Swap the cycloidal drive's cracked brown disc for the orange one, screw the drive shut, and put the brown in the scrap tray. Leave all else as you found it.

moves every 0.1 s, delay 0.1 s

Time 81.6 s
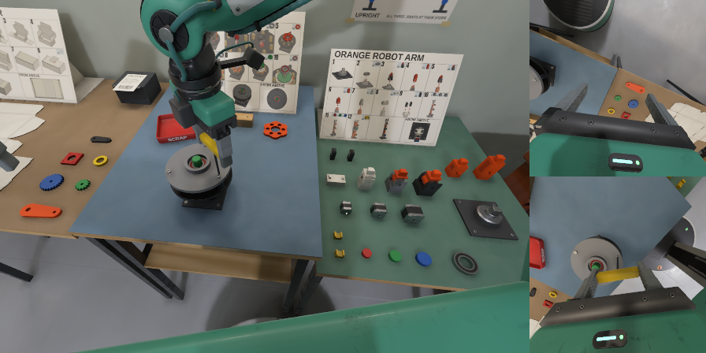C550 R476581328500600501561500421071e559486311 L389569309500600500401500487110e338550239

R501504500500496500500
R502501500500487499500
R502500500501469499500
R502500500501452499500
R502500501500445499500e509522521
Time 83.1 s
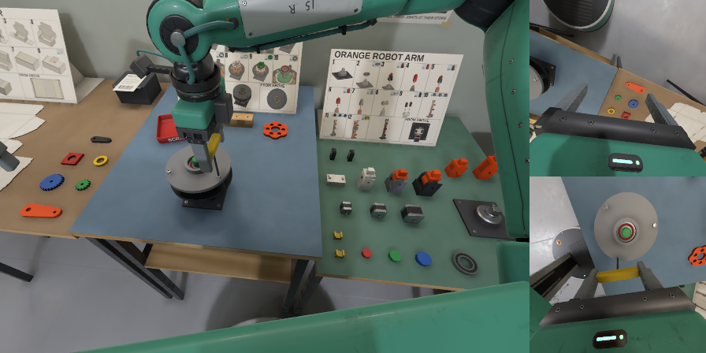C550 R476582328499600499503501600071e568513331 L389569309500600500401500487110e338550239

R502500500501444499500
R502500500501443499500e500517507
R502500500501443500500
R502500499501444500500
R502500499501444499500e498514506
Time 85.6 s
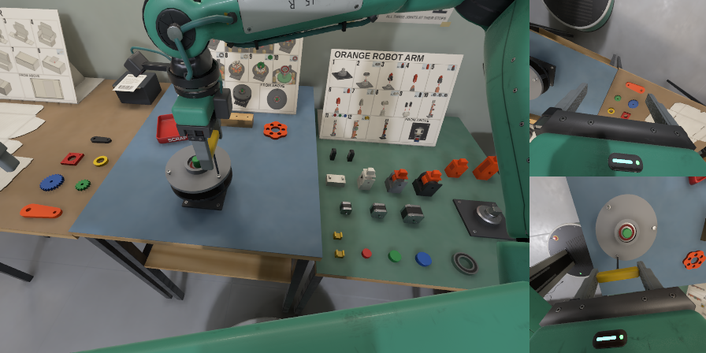C550 R476580329500600500529500596071e568510330 L389569309500600500401500487110e338550239

R502499499500556501500
R502499499500556501500e494479486
R502499499500556501500
R501498498500556501500
R502498498500556501500
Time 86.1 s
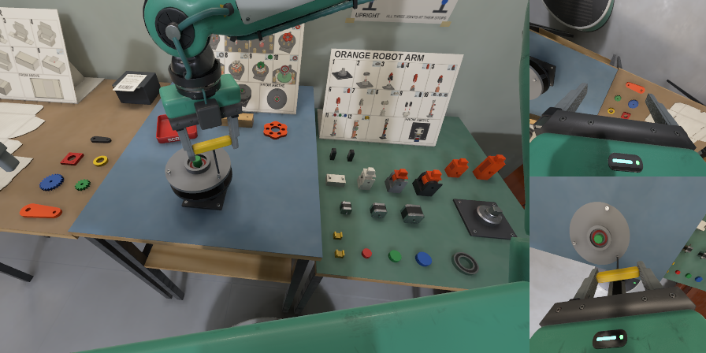C550 R476580328500600500595500530071e566500324 L389569309500600500401500487110e338550239

R502499499500557500500e488476481
R502499498500557500500
R501499498501556501500
R501500498501552501500
R501502499500532501500
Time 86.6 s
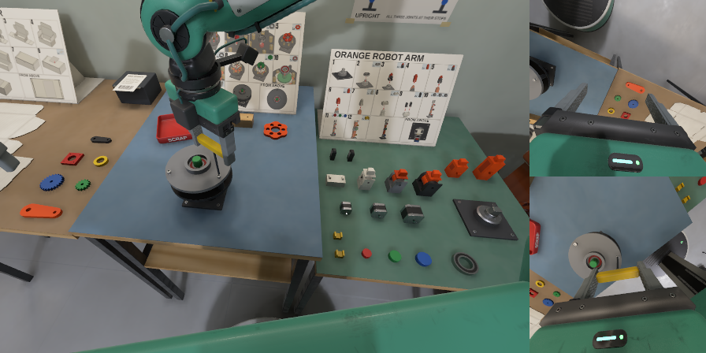C550 R476581328500600501572500430071e560487313 L389569309500600500401500487110e338550239

R502505499
R502504499500496500500
R502501500500486499500
R502501500500468499500
R502500501500452499500
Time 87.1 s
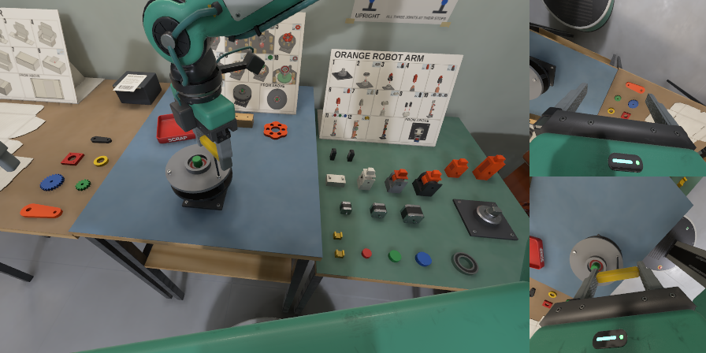C550 R476582328500600500570500429071e559486311 L389569309500600500401500487110e339550239

R502500501500445499500
R501500501501444499500e508523520
R501500501501444499500
R501500501501443499500
R501500501500443499500e505523516
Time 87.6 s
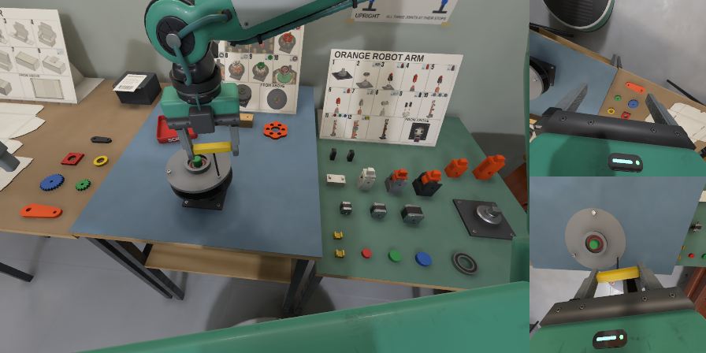C550 R476582328500600500597500524071e565498322 L389569309500600500401500487110e339550239

R502500501500444499500
R502501501501444499500
R502501500501443499500
R502501500501443499500e501520511
R502501500501443499500
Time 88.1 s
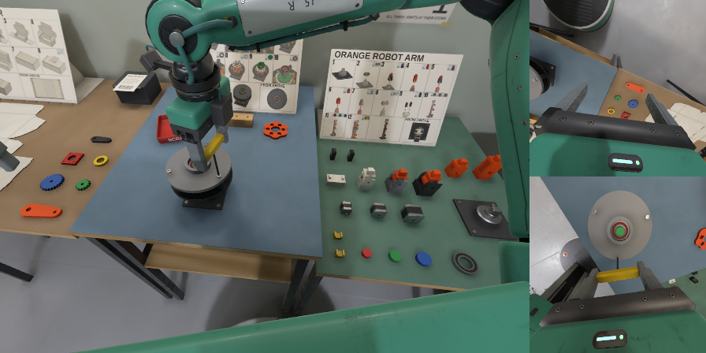C550 R476582328500600499525501597071e568510330 L389569309500600500401500487110e339550239

R502500500501443499500
R502500500501444499500e499518509
R502500500500444499500
R502500500501443499500
R502500500501444499500e498516506
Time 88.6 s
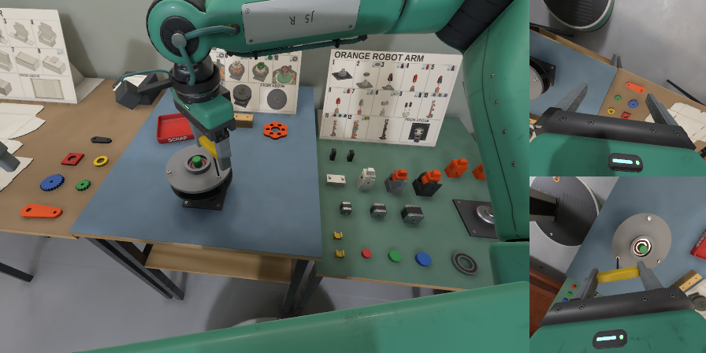C550 R476582328500600499427500568071e568521335 L389569309500600500401500487110e338550239

R502501500501444499500
R502501499501444499500
R502501499500447499500
R501501500500467499500e498508503
hold
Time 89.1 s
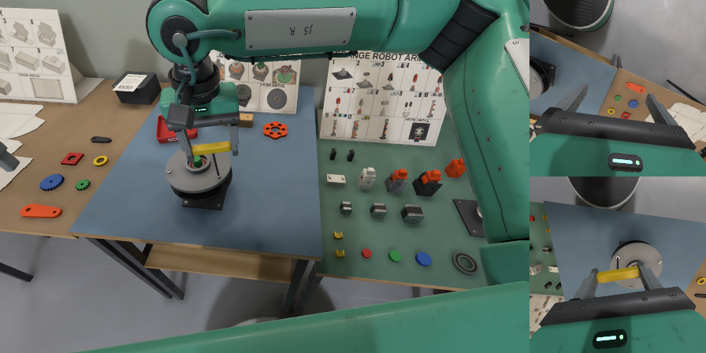C550 R476582328500600500403500475071e568529338 L389569309500600500401500487110e338550239

hold
hold
R502497499500503500500
R502493499500511500500
R501493499501530500500
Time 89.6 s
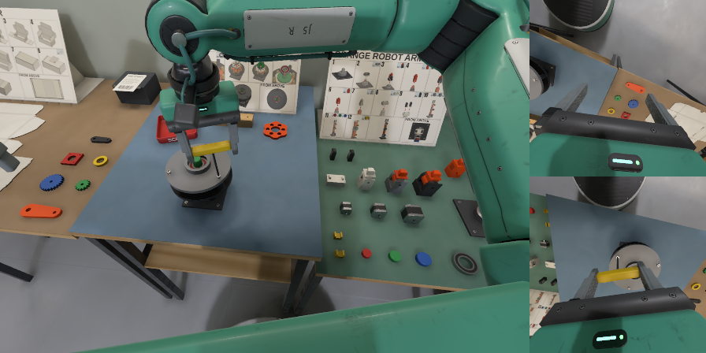C550 R476581328500600499403500475071e568529338 L389570309500600500401500487110e338550238

R501496499501547501500e499486495
R500498500500554501500e501484494
R501499501500556501500
R501499500500557501500
R501499499500556501500e499483493
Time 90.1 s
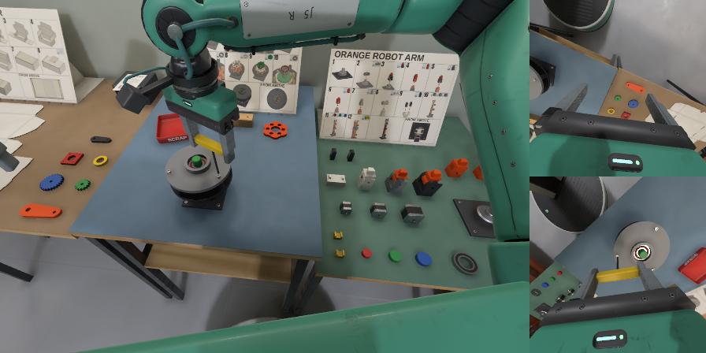C550 R476580328500600500422500562071e568521335 L389569309500600500401500487110e338550239

R501499500500556501500
R501499500501556501500
R502499500501556501500e498481490
R502498500500557501500
R502498500500557501500
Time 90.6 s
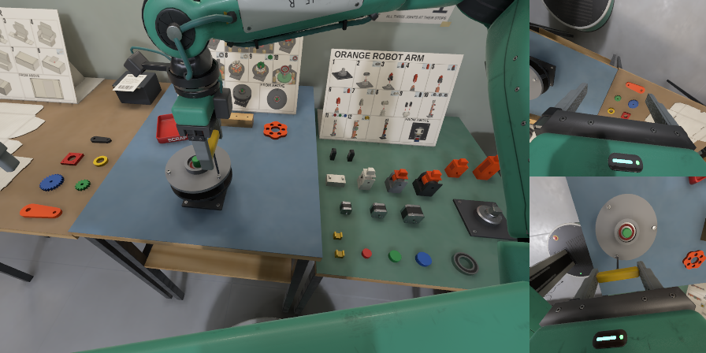C550 R476580329500600500529500596071e568509329 L389569309500600500401500487110e338550239

R502499500500556501500e495479488
R502499499500556501500
R501499498500556501500
R501499498501556501500e492478483
R502498499501556501500
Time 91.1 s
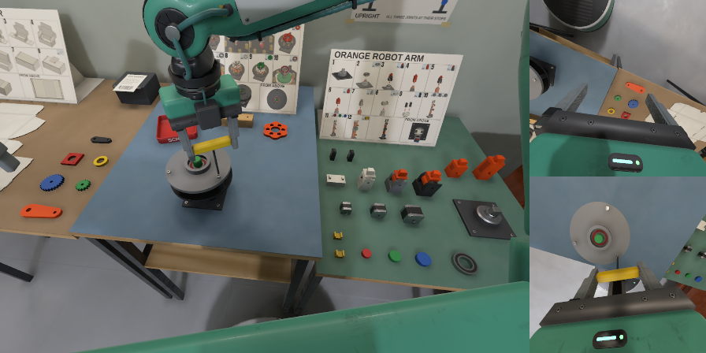C550 R476581328500600500595500530071e566500324 L389570309500600500401500487110e338550239

R502498498500556501500
R502498498500557501500e487477480
R501499498500557501500
R501500498500552501500
R501503499500532501500
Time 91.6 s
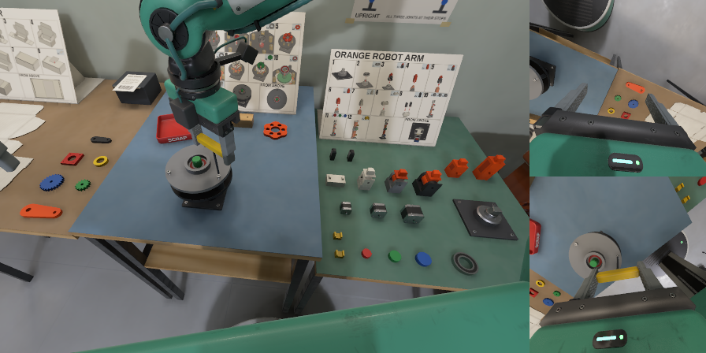C550 R476580328500600500572500430071e560487312 L389569309500600500401500487110e338550239

R502505500
R502504499500496500500
R501502499500486500500
R501501500500468499500
R501500501500451498500
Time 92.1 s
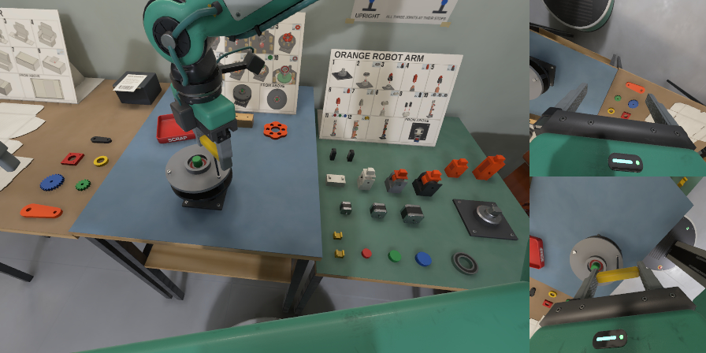C550 R476582328500600500576500436071e559487313 L389569309500600500401500487110e339550239

R502500501500443499500e511523522
R502500501500442500500
R501500501501442500500
R501500501501442499500
R501500501501442499500
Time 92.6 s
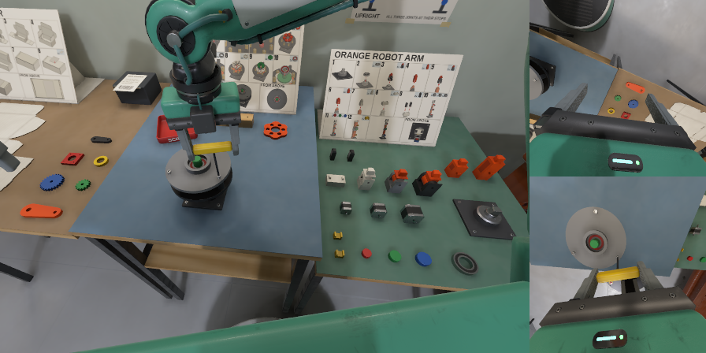C550 R476582328500600500596500529071e565498322 L389569309500600500401500487110e338550239

R501500501501442499500e504522514
R501500501501441499500
R501500500501441499500
R502501500501442499500e502521512
R502501500500442500500
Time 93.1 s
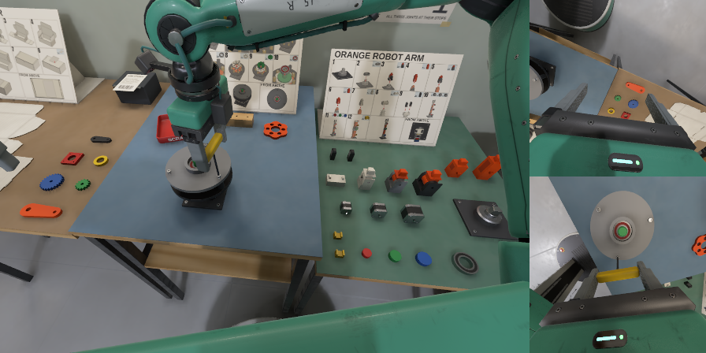C550 R476582328500600499516501599071e567510330 L389569309500600500401500487110e339550239

R502501500500442499500
R502501500501442499500e499518508
R502501500501442499500
R502501499501441499500
R502501499501441499500e498517507
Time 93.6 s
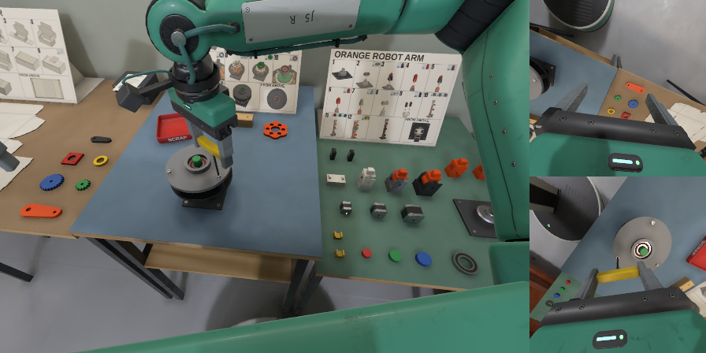C550 R476582328500600499419500558071e568521335 L389569309500600500401500487110e338550239

R502501499500442499500
R502501500500442499500
R502501499500442499500e498515505
R502501499500442499500
R501501499500442499500
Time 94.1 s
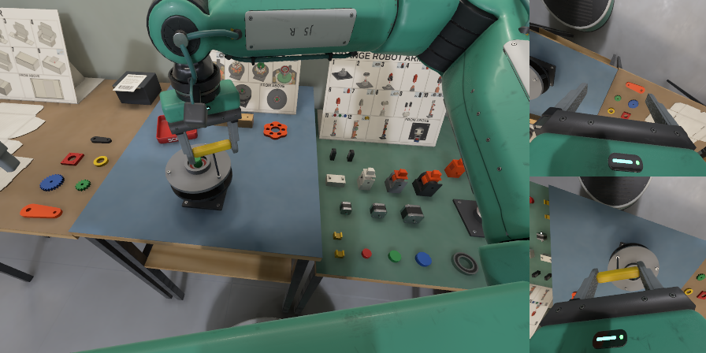C550 R476582328500600500412500453071e568530338 L389569309500600500401500487110e338550239

R501501499500441499500
R502501499500445500500e498513503
R502501499500467500500
R502501499500489500500
hold
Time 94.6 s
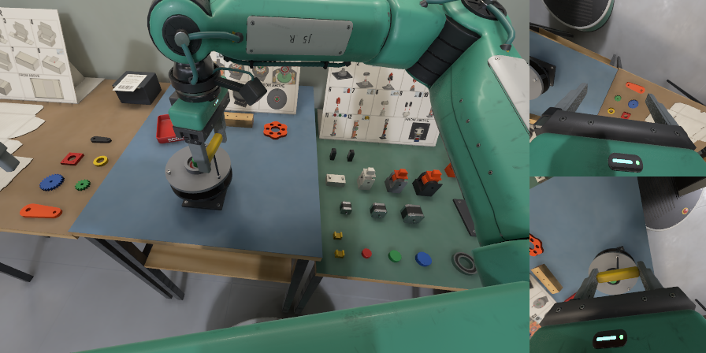C550 R476582328500600500477500403071e568536340 L389569309500600500401500487110e338550239

hold
R501496499
R501492499500501499500
R501492499500508500500
R501493499500518500500
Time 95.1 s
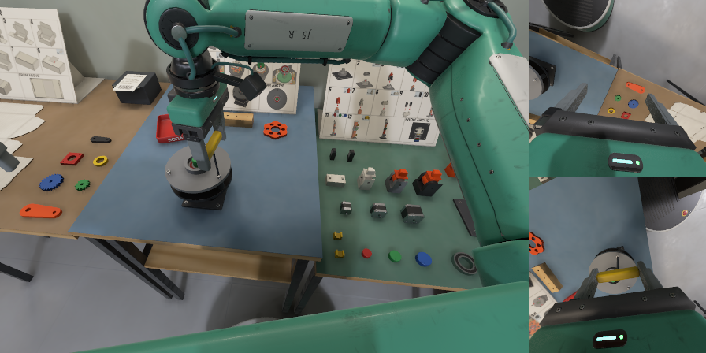C550 R476580328501600500476500403071e567536340 L389569309500600500401500487110e338550239

R501492500501533500500
R500491501501546501500e500483495
R499491503500553501500e500481494
R498491506500556501500e499483495
R497493508500557501500e498485495
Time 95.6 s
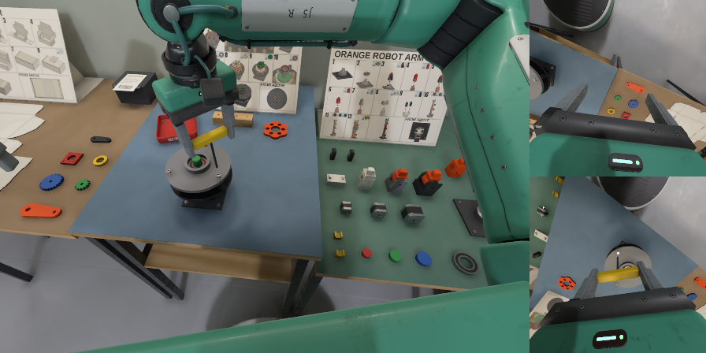C550 R476576330501600500414500448071e567528338 L389569309500600500401500487110e338550239

R497495509500556501500e497485495
R497496509500556501500e497485494
R497496509501556501500e496485494
R496497509501556501500e495486494
R496498509500557501500e494485494
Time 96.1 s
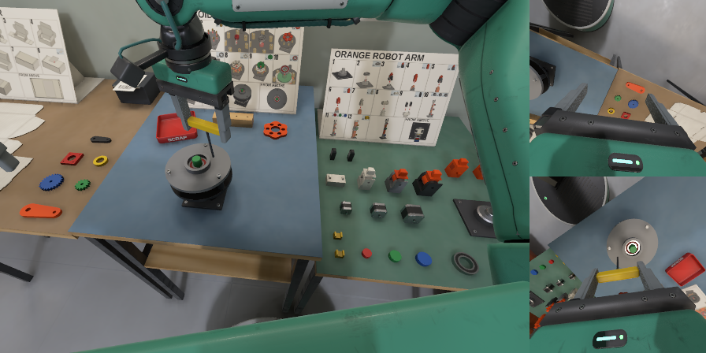C550 R473574335500600500414500551071e566519334 L389569309500600500401500487110e338550239

R497498510500557501500e494485493
R497498510501556501500e494486493
R497498509501556501500e493486492
R496499509500557501500e491485492
R496499510500557501500e490485492
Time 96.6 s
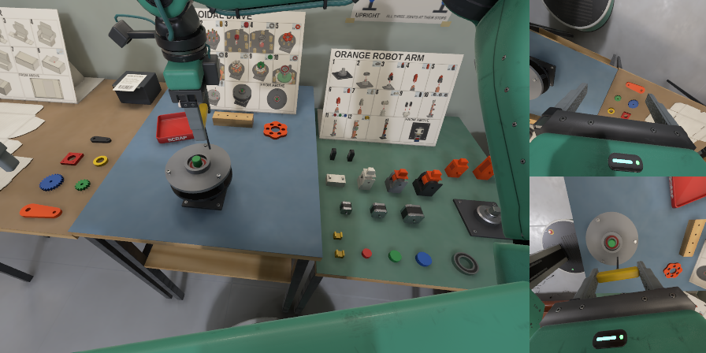C550 R470574341500600499516501599071e562509329 L389569309500600500401500487110e338550239

R497499510501557501500e490485491
R497499509501556501500e489486490
R497499509501556501500e488486490
R497500509500556501500e486486490
R496501509500557501500
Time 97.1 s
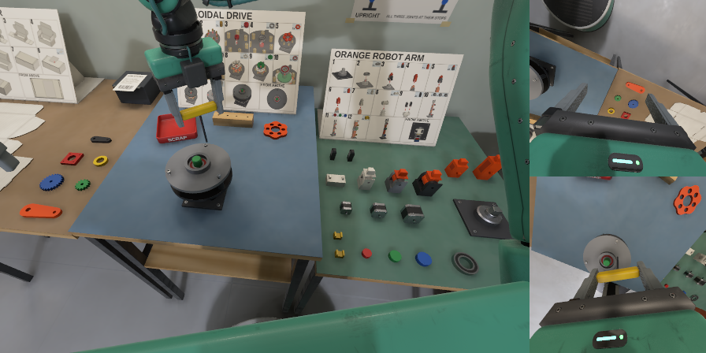C550 R468574346500600500591500542071e558502325 L389569309500600500401500487110e338550239

R497502509501557501500
R497502509501556501500
R498503508500556501500
R498505507500555501500
R499506504501548501500e482490487
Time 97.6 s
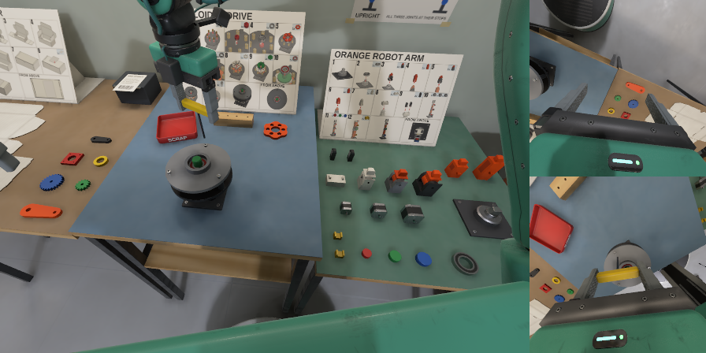C550 R466576351500600500579500439071e550495319 L389569309500600500401500487110e338550239

R500506501501539501500e485491488
R501504500500527501500
R502502500500517501500
R502500499500508500500
R501499499500502500500
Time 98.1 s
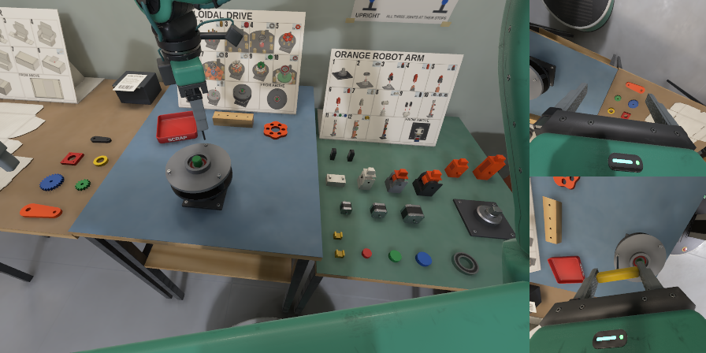C550 R465579352500600500534500406071e544490313 L389569309500600500401500487110e338550239

R501499499
hold
hold
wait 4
R501502499
R500505499500501500500
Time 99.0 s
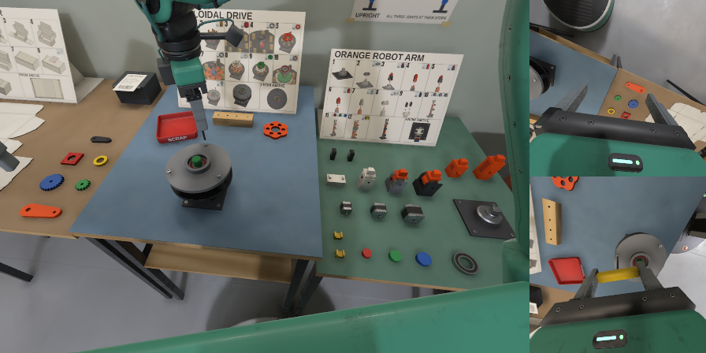C550 R465580352500600500534500406071e544490314 L389569309500600500401500487110e339550239

R500505499
R501504499
R502504499
R501505499500499500500
R501503499500494500500
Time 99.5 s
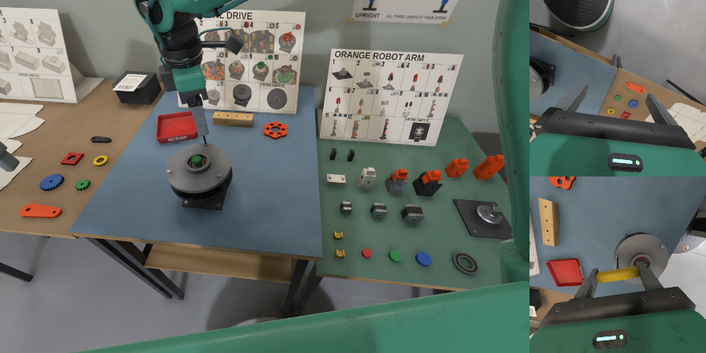C550 R465583352500600500534500406071e543492314 L389569309500600500401500487110e338550239

R501501499500486500500
R501501500500468500500
R502501500500451499500
R502500501500444499500
R502501501500442499500
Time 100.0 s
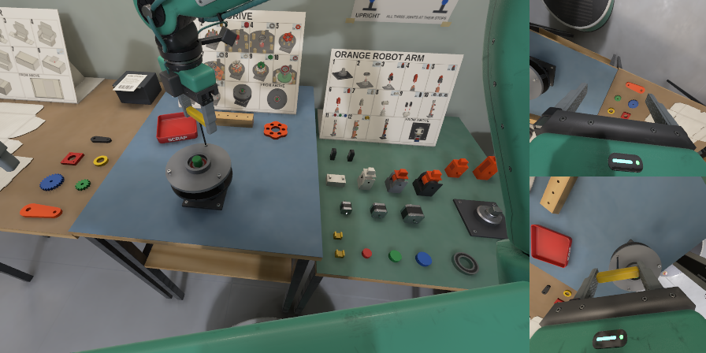C550 R465583353500600500586500448071e548498321 L389569309500600500401500487110e339550239

R501501501500441499500e507520516
R501501501501442498500
R501500501501443499500
R501500501500442499500
R501500501500442499500
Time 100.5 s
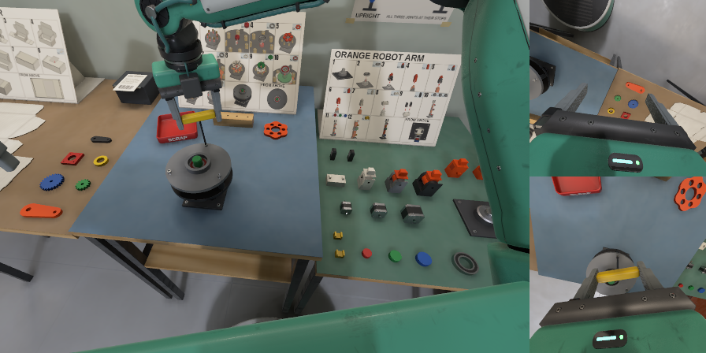C550 R465583353500600499589500545071e552506327 L389569309500600500401500487110e339550239

R501500500501442500500e504517510
R501500500501442500500
R501500500501442499500
R501500500500442499500
R501500500500442499500e501516507
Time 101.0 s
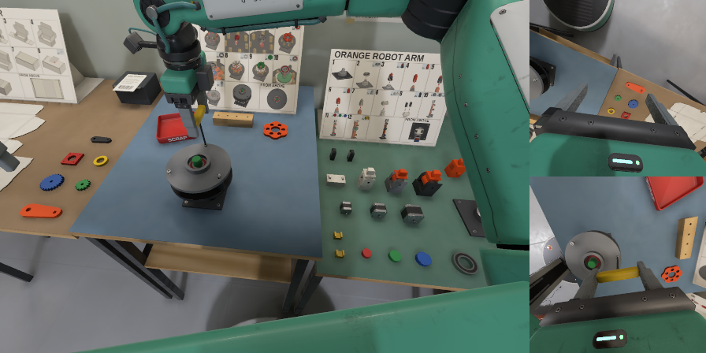C550 R465583353500600499488501599071e555518334 L389569309500600500401500487110e339550239

R502500499500442500500
R502500499501442500500
R501500499501442499500e499513505
R501500499500442499500
R501500499500442499500
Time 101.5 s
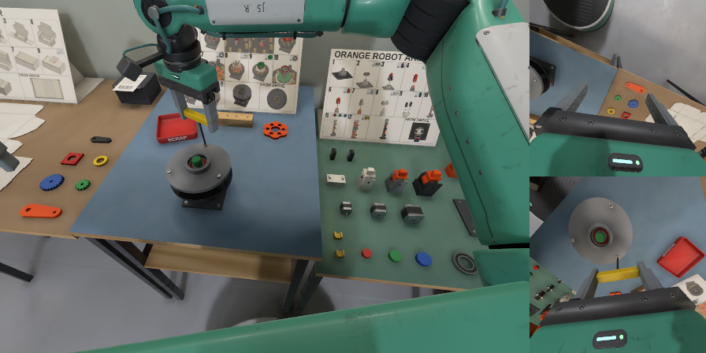C550 R465583353500600500410500543071e556524336 L389569309500600500401500487110e338550239

R501500499500442499500e499512504
R501500499500442499500
R501501499500442499500
R502501499500442500500
R502500499500446500500e501508502
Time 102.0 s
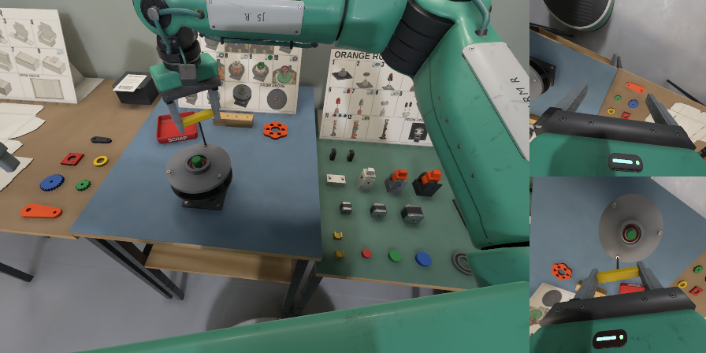C550 R465583353501600500421500438071e556531339 L389569309500600500401500487110e338550239

R501500499500466500500
hold
hold
hold
R501497499500504500500
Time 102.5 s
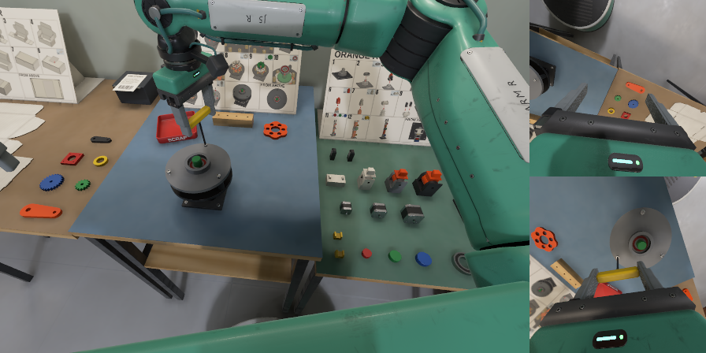C550 R465583353500600500452500412071e557533339 L389569309500600500401500487110e338550239

R501494499500511500500
R501493499501530500500
R501496498501549501500
R500498498500557501500
R500499500500558501500e498489496
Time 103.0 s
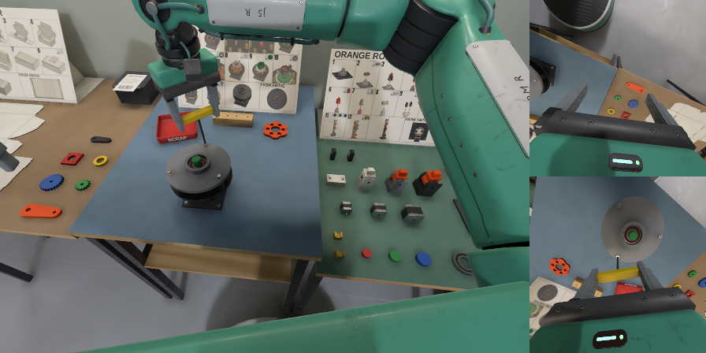C550 R465581353500600500413500450071e556530338 L389569309500600500401500487110e338550239

R501499500500558501500
R501499500500559502500
R501498500500559502500e497488496
R501499500500559501500
R501498500500558501500
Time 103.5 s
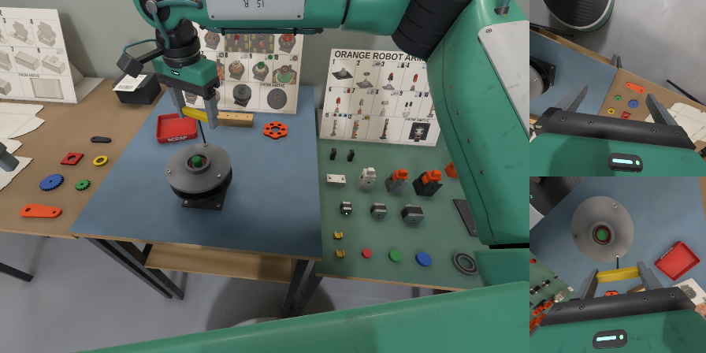C550 R465581353500600499417500556071e556524336 L389569309500600500401500487110e338550238

R501499500500558501500e496487494
R502499500501559501500
R502498499501558501500
R502498500500558501500
R502499500500559501500e494484492
